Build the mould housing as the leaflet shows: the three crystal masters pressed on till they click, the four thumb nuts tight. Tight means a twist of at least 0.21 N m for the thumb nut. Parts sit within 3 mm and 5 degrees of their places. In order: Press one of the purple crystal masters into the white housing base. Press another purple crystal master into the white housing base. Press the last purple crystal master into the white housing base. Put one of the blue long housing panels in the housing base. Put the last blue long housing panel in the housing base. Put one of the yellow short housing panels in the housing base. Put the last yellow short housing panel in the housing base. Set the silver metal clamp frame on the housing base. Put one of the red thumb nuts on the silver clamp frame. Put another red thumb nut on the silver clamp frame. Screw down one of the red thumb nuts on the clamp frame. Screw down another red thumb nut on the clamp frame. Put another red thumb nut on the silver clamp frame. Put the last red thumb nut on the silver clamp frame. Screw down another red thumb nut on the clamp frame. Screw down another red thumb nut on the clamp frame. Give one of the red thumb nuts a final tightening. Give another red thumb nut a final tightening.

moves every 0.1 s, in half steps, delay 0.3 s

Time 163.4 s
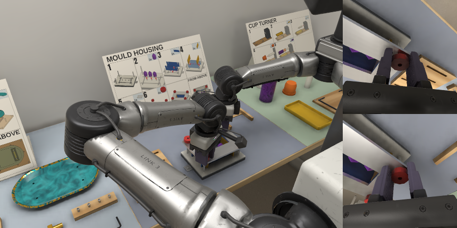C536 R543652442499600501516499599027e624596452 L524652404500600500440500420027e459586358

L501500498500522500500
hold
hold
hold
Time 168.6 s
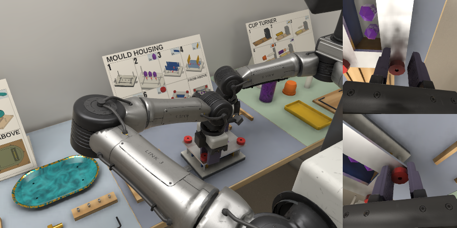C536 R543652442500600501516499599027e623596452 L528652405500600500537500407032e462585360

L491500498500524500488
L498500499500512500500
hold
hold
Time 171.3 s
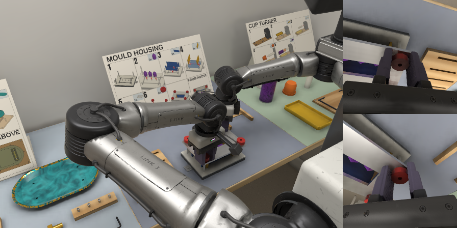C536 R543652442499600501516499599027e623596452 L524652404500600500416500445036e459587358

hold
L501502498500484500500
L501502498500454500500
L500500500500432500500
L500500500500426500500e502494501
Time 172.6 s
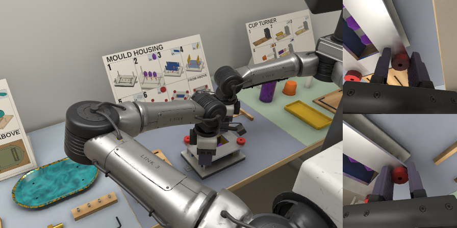C536 R543652442499600501516499599027e623596452 L524652404500600500506500400032e460586358

L508498506
L469500492500500500500
L454500481
L470500479
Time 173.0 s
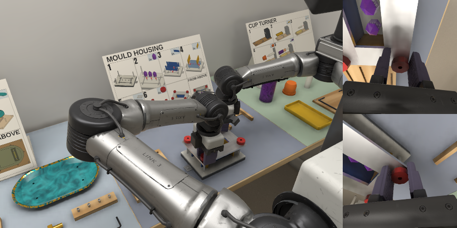C536 R543652442499600501516499599027e623596452 L526652406500600500538500407032e461586360

L508500492e502490501
L546500511e530492538
L551500522
L528500522
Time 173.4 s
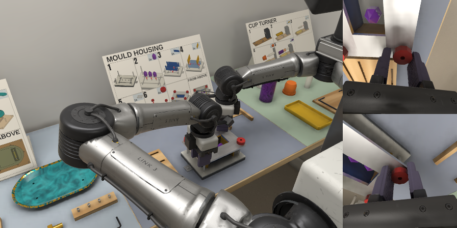C536 R543652442499600501516499599027e624596452 L520652402500600500538500408032e458585355

L487500507
L453500487
L447500479
L467500477
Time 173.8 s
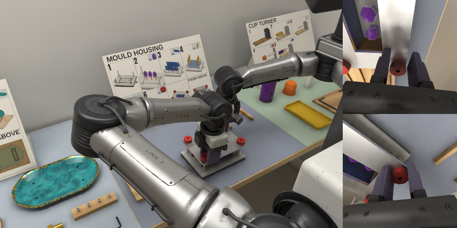C536 R543652442499600501516499599027e623596452 L527652406500600500538500407032e462585360

L508500490
L546500511
L551500522
L528502520
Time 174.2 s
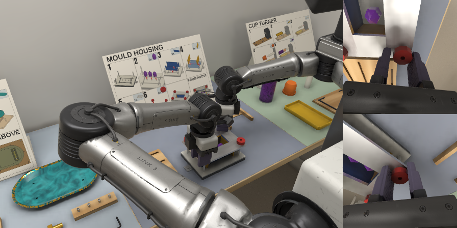C536 R543652442499600501516499599027e624596452 L520652402500600500538500408032e458585355

L487502507
L454500489e472492464
L449500478e466492455
L470498479
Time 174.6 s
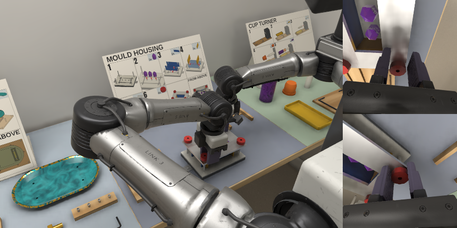C536 R543652442499600501516499599027e623596452 L527652406500600500538500407032e462586360

L508500492
L546500509
L552500516
L533500508
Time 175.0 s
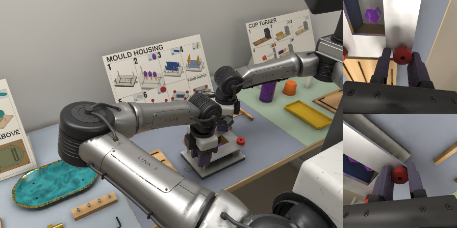C536 R543652442499600501516499599027e624596452 L520652402500600500538500408032e458585355

hold
hold
L491502496500512500500
L480504495500526500500
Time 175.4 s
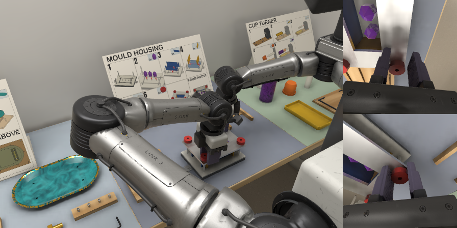C536 R543652442500600501516499599027e624596452 L528652405500600500538500407032e462585361

L478504495500530500500
L487502497500528500488
L495500497500518500500
hold
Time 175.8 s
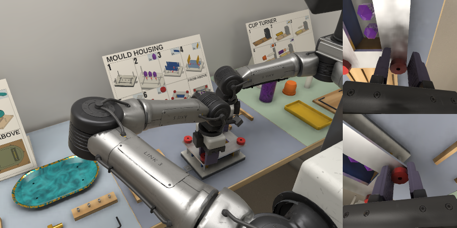C536 R543652442499600501516499599027e624596452 L524653404500600500524500403032e460586358

hold
L500500500
hold
L500500500500508500500
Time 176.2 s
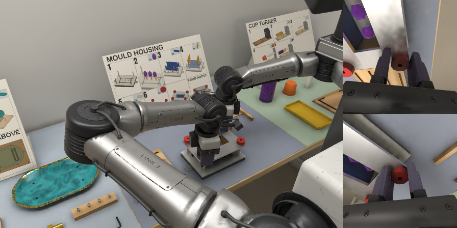C536 R543652442499600501516499599027e623596452 L524653404500600500516500401026e460586358

L500500500500544500500
L500500500500586500500e502496501
L500500500500608500500
L500500500500602500500
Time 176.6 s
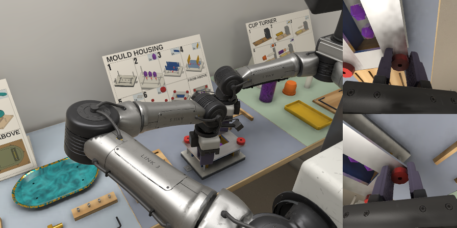C536 R543652442499600501516499599027e623596452 L524653404500600500495500400028e459586358

L500500500500566500500
hold
hold
hold
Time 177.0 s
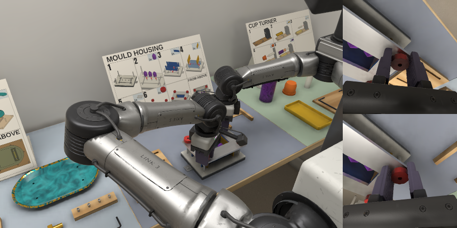C536 R543652442499600501516499599027e623596452 L524652404500600500442500419027e459587357

L502500499500540500500
L502500499500572500500
L502500499500556500500
hold
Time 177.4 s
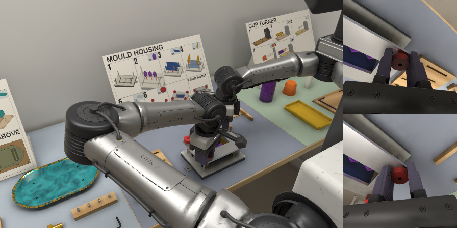C536 R543652442499600501516499599027e623596452 L524652404500600500432500427027e459587358

hold
hold
L500500500500502500504
L500500500500502500510
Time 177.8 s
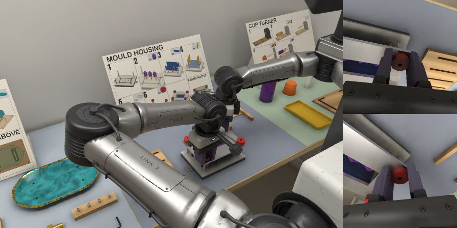C536 R543652442499600501516499599027e624596452 L524652404500600500417500445026e459588358

L500500500500502500505
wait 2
L501500498500496500500
L501500498500470500500e505492503
L500500500500442500500
L500500500500428500500
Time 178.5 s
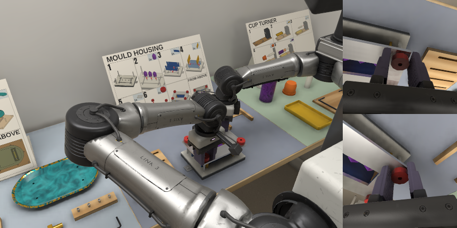C536 R543652442499600501516499599027e624596452 L524652404500600500417500444031e459587358

L499502498500426500500
L499502498500426500500
L500500500500426500500e502494501
L502500499500426500500
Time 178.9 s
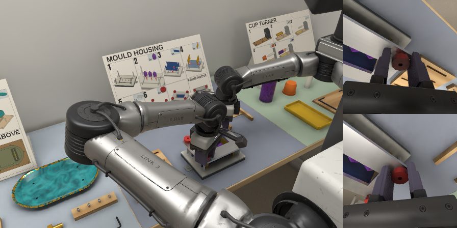C536 R543652442499600501516499599027e623596452 L524652404500600500453500412031e459587358

L501500498500426500500
L499500498500426500500
L502500501500432500500
L514500507500458500500e512494513
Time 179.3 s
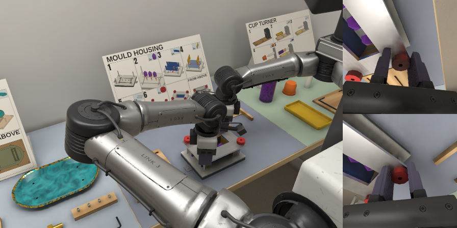C536 R543652442499600501516499599027e623596452 L524653404500600500506500400031e460586358

L520498511500484500500e515492517
L490498501e494494491
L457498486
L460498479
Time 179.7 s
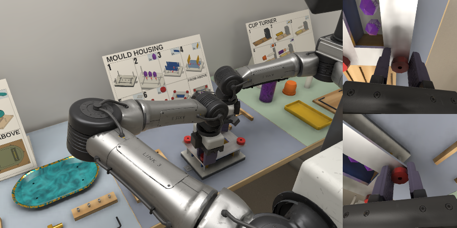C536 R543652442499600501516499599027e623596452 L526652405500600500538500408032e462585360

L487500483
L529500501500502500500
L552502518
L541502522
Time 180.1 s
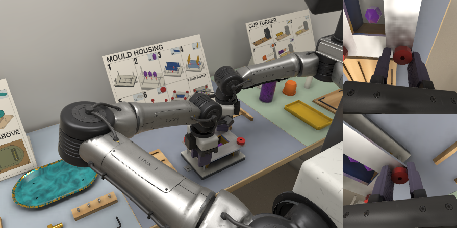C536 R543652442499600501516499599027e624596452 L520652402500600500539500408031e458585355

L510500516
L468500498
L446500481
L455500477
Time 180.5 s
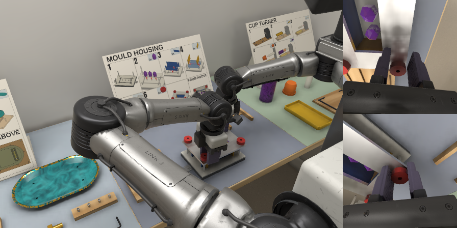C536 R543652442499600501516499599027e623596452 L527652406500600500538500408032e462586361

L487500483
L529500501e518494522
L552500518e536492544
L541500522
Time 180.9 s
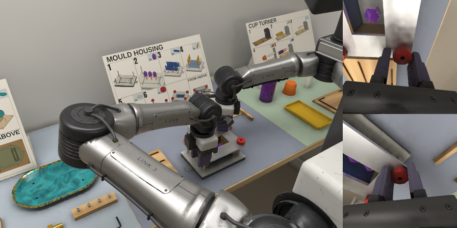C536 R543652442499600501516499599027e624596452 L521652402500600500538500408032e457586355

L510500516
L470500497
L448500482
L457500478
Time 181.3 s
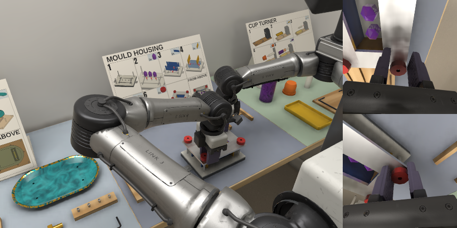C536 R543652442499600501516499599027e623596452 L527652406500600500538500408032e462585361

L485500483
L527500499
L553500515
L545500515
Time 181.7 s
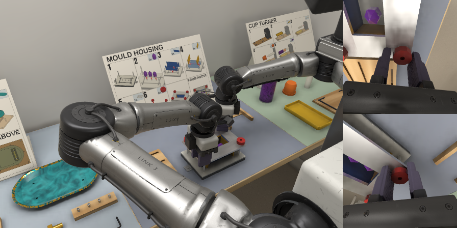C536 R543652442499600501516499599027e624596452 L520652402500600500538500408031e457585355

L522502505
hold
hold
L491502496500516500500
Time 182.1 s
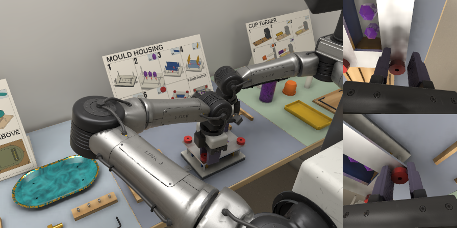C536 R543652442500600501516499599027e623596452 L528652405500600500538500408032e462585361

L480504495500530500500
L478504495500536500500
L486502495500534500488
L495500497500522500500
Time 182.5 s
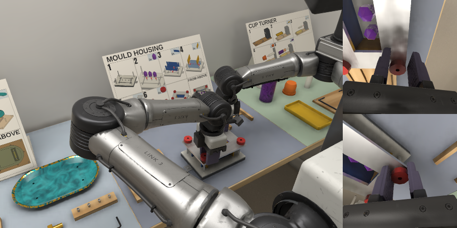C536 R543652442500600501516499599027e623596452 L525652404500600500525500403031e461586359

hold
L500500500
hold
hold
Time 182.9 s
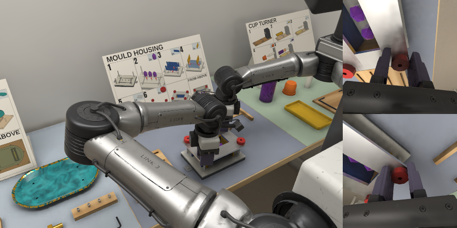C536 R543652442500600501516499599027e623596452 L524653404500600500511500401031e459587358

L500500500500506500500e505492503
L500500500500544500500
L500500500500586500504
L500500500500606500500
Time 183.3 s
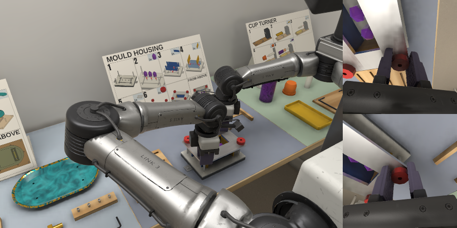C536 R543652442499600501516499599027e623596452 L524653404500600500507500400027e460586358

L500500500500602500500
L500500500500564500500e500498500
L502500499500526500500
hold
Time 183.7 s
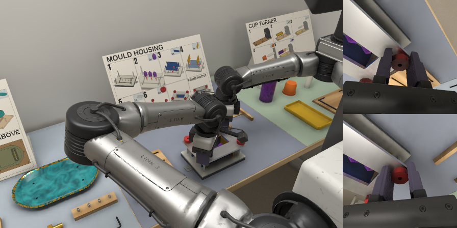C536 R543652442499600501516499599027e623596452 L524652404500600500446500416028e459587358

hold
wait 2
L502500499500538500500
L502500499500572500500
L500500500500554500500
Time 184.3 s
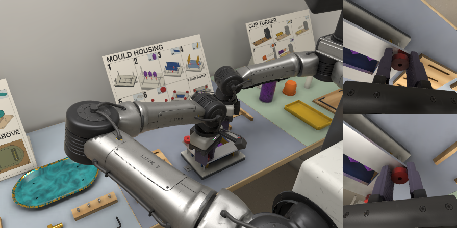C536 R543652442499600501516499599027e624596452 L524652404500600500437500423027e459587358

L500500500500522500500
hold
hold
L502500499500502500510
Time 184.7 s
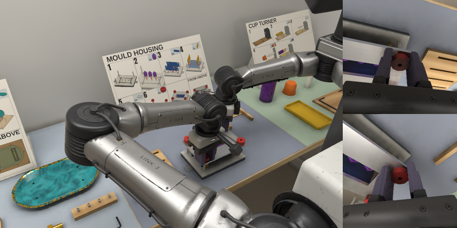C536 R543652442499600501516499599027e623596452 L524652404500600500414500448027e459587358

L500500500500502500505
hold
hold
L501500498500494500500
L501500498500468500500
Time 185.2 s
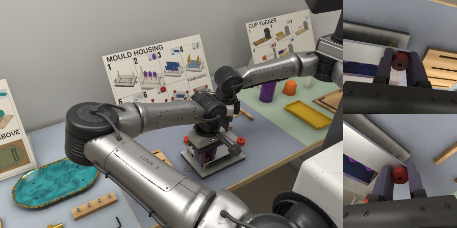C536 R543652442499600501516499599027e623596452 L524652404500600500414500449035e459587358

L500500500500440500500e502496501
L500500500500426500500
L499500498500424500500
L501502498500424500500e502494501
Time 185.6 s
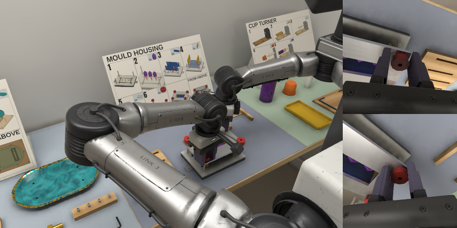C536 R543652442499600501516499599027e623596452 L524652404500600500428500431032e459587358

L502502499500424500500
L500500500500424500500
L499500498500424500500
L499500498500424500500
